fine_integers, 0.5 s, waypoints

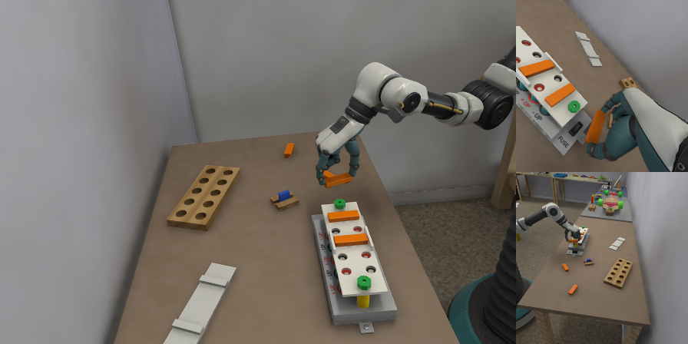R 598 -316 123, 0 1 -100, 97 -24 0, 40, tips 15 9 124, 15 83 126, 6 45 63, -10 42 56, -22 42 51. Base. Camera 1114 288 667, -39 -74 -55, -85 52 -10
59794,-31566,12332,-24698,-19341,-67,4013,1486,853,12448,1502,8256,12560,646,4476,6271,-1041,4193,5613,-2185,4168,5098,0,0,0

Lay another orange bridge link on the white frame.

65992,-21458,12358,-27018,-16052,1,2505,1603,2660,12365,1642,6466,12368,648,4457,6295,-1004,4152,5647,-2124,4119,5124,-1,6,1
